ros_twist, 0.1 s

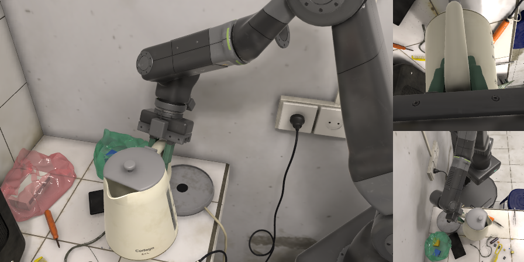R 335 -422 194, 42 25 -87, -52 85 -1, 24. Camera 591 114 789, -43 -64 -64, -84 55 2

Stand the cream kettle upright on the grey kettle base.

twist: {linear: {x: -0.076, y: 0.016, z: 0.002}, angular: {x: 0.05, y: -0.05, z: -0.71}}
gripper: {position: 0.000}
